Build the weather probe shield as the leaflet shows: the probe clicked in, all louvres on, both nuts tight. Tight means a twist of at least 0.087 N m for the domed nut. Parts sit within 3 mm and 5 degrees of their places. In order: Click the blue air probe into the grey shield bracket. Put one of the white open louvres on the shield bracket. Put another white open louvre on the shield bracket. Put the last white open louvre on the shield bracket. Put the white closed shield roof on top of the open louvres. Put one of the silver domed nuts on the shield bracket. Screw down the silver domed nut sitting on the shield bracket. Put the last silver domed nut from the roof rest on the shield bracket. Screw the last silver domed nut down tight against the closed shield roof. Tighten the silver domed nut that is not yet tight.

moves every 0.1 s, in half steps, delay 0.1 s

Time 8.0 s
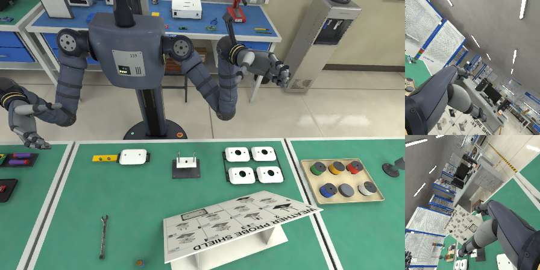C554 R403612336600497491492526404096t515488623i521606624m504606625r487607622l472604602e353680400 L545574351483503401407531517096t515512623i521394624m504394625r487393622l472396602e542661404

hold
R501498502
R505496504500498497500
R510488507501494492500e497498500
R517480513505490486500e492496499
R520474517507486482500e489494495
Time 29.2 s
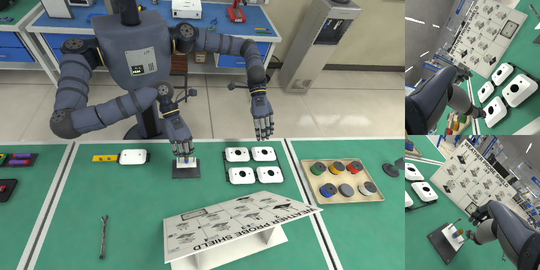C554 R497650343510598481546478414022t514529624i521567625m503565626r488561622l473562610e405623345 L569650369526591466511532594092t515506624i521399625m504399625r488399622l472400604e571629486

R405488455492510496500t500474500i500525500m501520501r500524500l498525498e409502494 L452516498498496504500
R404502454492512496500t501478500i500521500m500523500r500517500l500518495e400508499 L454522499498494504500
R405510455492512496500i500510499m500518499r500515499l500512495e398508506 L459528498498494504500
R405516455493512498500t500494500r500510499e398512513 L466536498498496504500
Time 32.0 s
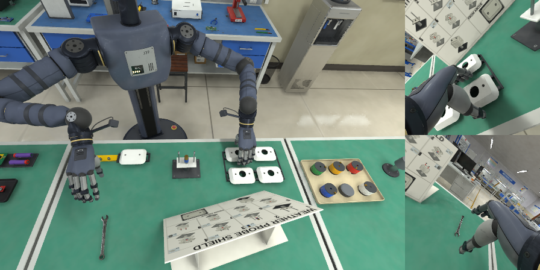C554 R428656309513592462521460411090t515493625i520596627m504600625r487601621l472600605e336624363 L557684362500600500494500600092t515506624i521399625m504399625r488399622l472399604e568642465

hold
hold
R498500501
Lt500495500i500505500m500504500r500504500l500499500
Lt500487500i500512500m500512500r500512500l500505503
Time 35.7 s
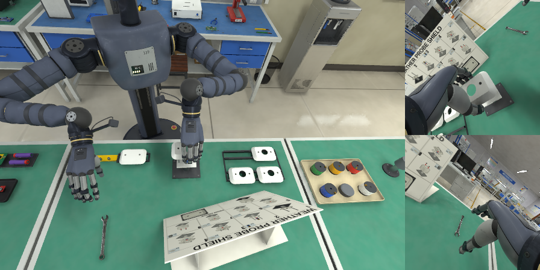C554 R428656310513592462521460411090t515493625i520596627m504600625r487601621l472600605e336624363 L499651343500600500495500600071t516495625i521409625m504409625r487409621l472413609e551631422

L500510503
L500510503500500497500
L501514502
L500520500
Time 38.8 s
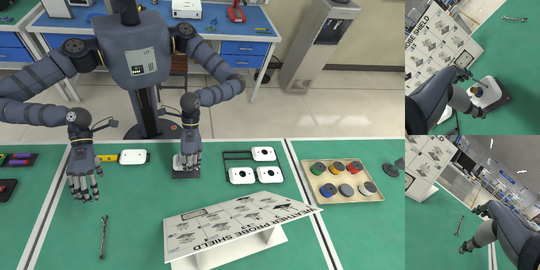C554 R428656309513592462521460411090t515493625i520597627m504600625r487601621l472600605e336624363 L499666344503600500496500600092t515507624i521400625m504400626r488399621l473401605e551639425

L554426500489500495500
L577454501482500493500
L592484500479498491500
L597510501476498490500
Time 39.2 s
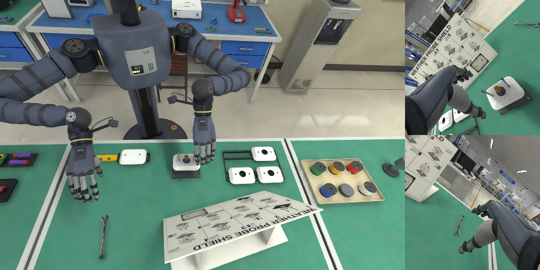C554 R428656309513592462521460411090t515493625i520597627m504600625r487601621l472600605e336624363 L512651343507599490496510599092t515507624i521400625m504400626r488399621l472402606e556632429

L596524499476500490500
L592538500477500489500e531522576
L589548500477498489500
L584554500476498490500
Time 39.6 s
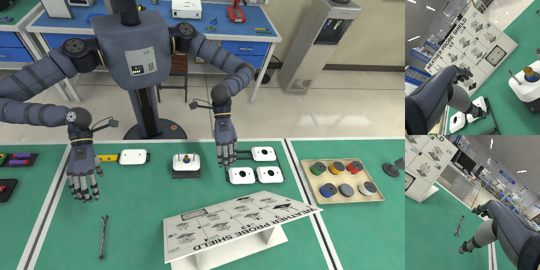C554 R428656310513592462521460411090t515493625i520597627m504600625r487601621l472600605e336624363 L533656343514595474497527596092t515507624i521400625m504400626r488399621l472402606e564636445

L582556500477498492500
L574552500482500493500
L563546498488500494500
L550534498
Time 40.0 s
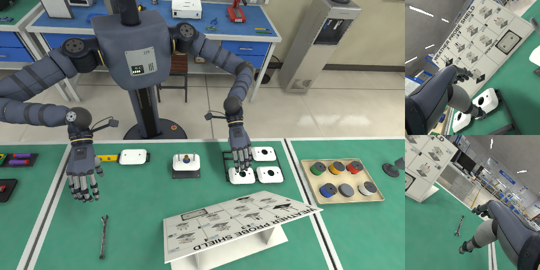C554 R428656310513592462521460411090t515493625i520598627m504600625r487601621l472600605e336625363 L550667342520590460498541591092t515507624i521400625m504400626r488399621l472402606e566642458

L536524498
L520512500
L507506500
L500500500
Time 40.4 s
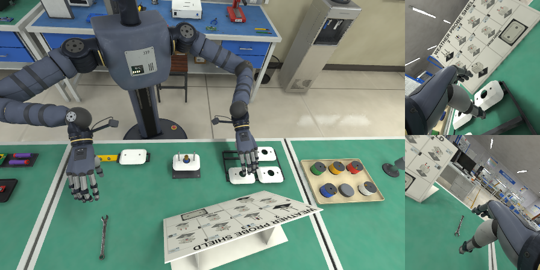C554 R428656309513592462521460411091t515493625i521598627m504600625r487601621l472600605e336625363 L556672342520589459499542591092t515507624i521400625m504400626r488399621l472402606e566643462

hold
hold
hold
L502504496506500505500
L505510489514500509500
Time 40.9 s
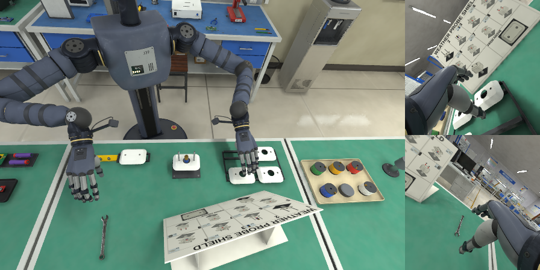C554 R428656310513592462521460411091t515493625i521598627m504600625r487601621l472600605e336625363 L556672342521589459498542591092t515507624i521400625m504400626r488399621l472402606e566643461

L507514482523500511500
L506516481527500513500
L506518481528500514500
L507520482529500513500e488478447
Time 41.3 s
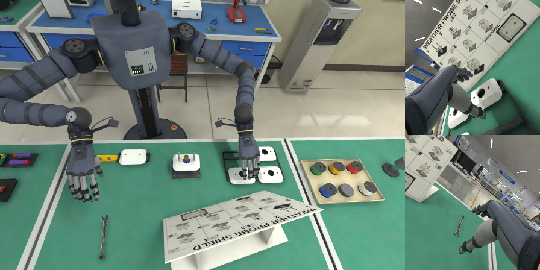C554 R428656310513592462521460411091t515493625i521598627m504600625r487601621l472600605e336625363 L557675339513595473495528596092t515507624i521400625m504400626r488399621l472402606e566640454

L508520484529500513500
L505520486528500514500
L501526492520500510500
L501530494512500506500
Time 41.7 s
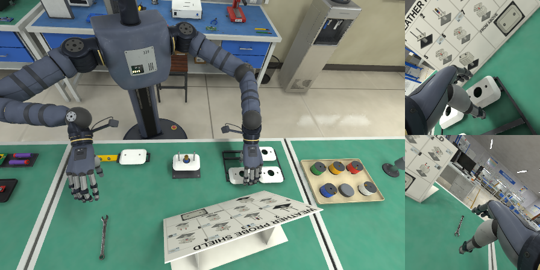C554 R428656310513592462521460411091t515493625i521598627m504600625r487601621l472600605e336624363 L558680337503600494494506600092t515507624i521400625m504400626r488399621l472402606e563637443

L502530499507498502500
L503524500
L500514500
hold
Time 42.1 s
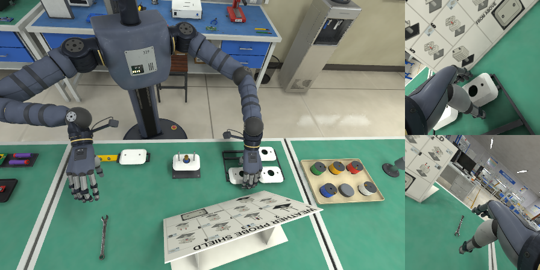C554 R428656310513592462521460411091t515493625i521598627m504600625r487601621l472600605e336624363 L558686336500600500493500600092t515507624i521400625m504400626r488399621l472402606e561638440

hold
hold
Lt500492500i500509500m500508500r500509500l500508503
Lt500488500i500513500m500511500r500512500l500511503
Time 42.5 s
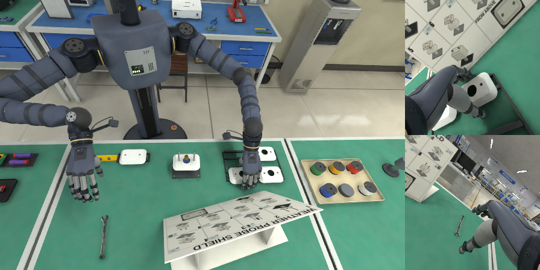C554 R428656310513592462521460411091t515493625i521598626m504600625r487601621l472600605e336624363 L558686336500600500493500600091t515506625i521400625m504400626r488399621l472403606e561639440

Li500512500m500511500r500512500l500505502
Lt500491500i500505500m500505500r500505500l500501500
Lt500499500i500501500m500500499r500505500l499500499
Lt500494500i500502500r500501500
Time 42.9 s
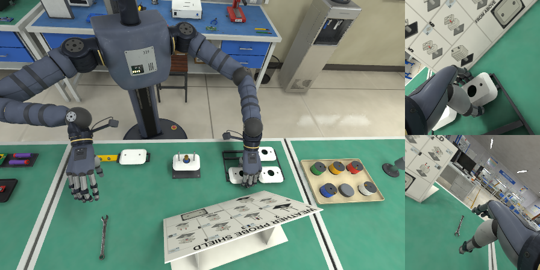C554 R428656310513592462521460411091t515493625i521598626m504600625r487601621l472600605e336624363 L558686336500600500493500600073t515498624i521411625m504411626r488411621l473413610e561639440

Ri501503499 Lt500489501i500505501m500502500
Lt500486500i500507500m500503500r500501500l499497498
Ri500502499 L500490500t500488500
Ri500502499 L500476500m500504500l499497498
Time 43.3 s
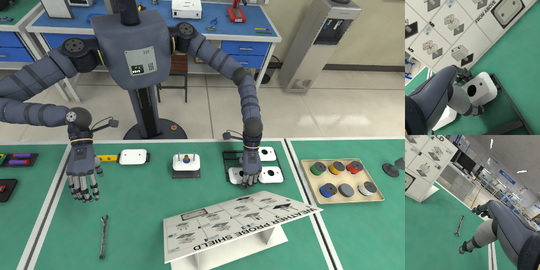C554 R428656310513592462521460411091t515493625i521598627m504600625r487601621l472600605e336624363 L558686336500600500493500600072t515497625i521411626m504410625r488411621l473417611e561639440

L498456501l499497498
L491440501l499497498
L475428503m500503500l499497498
L453422507e508466497
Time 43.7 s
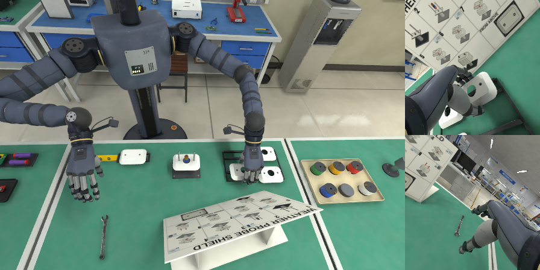C554 R428656310513592462521460411090t515494625i521596627m504600625r487601621l472600605e336624363 L557676336500600500493500600071t515497624i521412625m504411625r488411621l473418611e562636440

L434424508e505466494
L421428511e501468487
L414432511t499488501l499496498
L411436510
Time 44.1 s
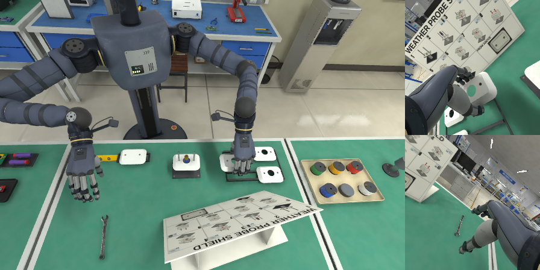C554 R428656310513592462521460411090t515494625i521596627m504600625r487601621l472600605e336625363 L543660338500600499493501600071t515497624i521412625m504411625r488411621l473418611e563629439

L407444511
L401456513
L398474513
L398492513
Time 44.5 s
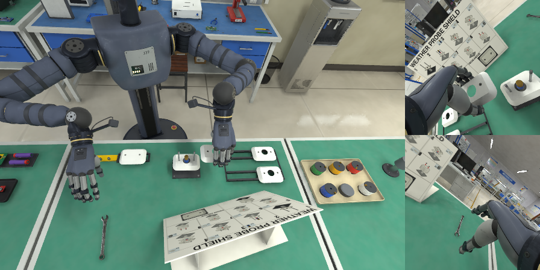C554 R428656310513592462521460411090t515494625i521596627m504600625r487601621l472600605e336625363 L522650341500600499493501600071t515497625i521412625m504411625r488411621l473418611e560624433

L407506511
L421510511
L437508509e483494477
L453504507e487492482
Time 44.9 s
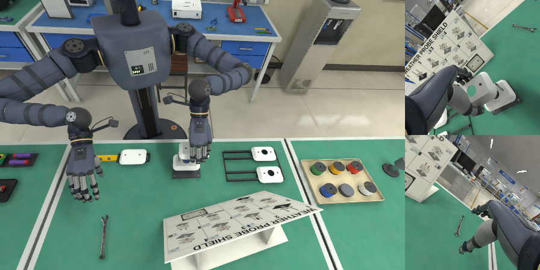C554 R428656309513592462521460411090t515494625i521596627m504600625r487601621l472600605e336625363 L504651343500600500493500600071t515497625i521412625m504411625r488411621l473417611e555625426

L471502504e488502487
Le492506493
L497500500
hold
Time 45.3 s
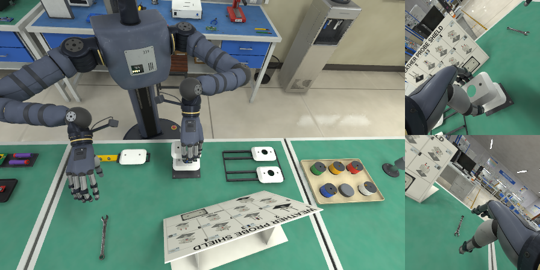C554 R428656309513592462521460411090t515494625i521596627m504600625r487601621l472600605e336624363 L498651343500600500493500600071t515497625i521412625m504411625r488411621l473417611e553624423

hold
L500504500501502494500
L500508500501502492500
L499510498502502493500
L500510500
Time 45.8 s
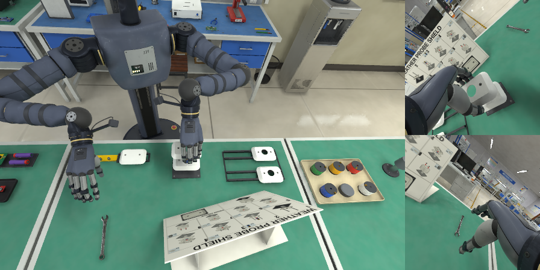C554 R428656310513592462521460411090t515494625i521596627m504600625r487601621l472600605e336624363 L498652343503600500494500600071t515497625i521412625m504411625r488411621l473417611e552624422

L500514500
L501520502
L500530500
L500536500
